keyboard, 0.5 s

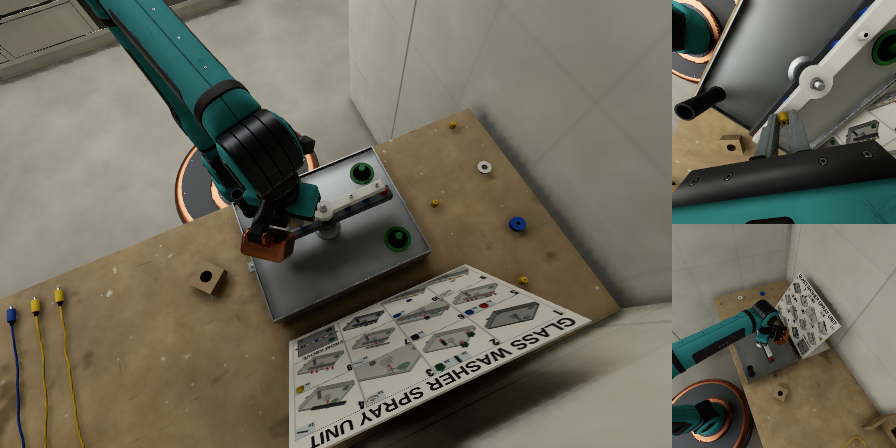R -111 555 223, 0 100 0, 97 0 -24, 15. Camera 712, -5 93 36, 100 6 0

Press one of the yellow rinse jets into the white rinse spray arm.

> d1 x14
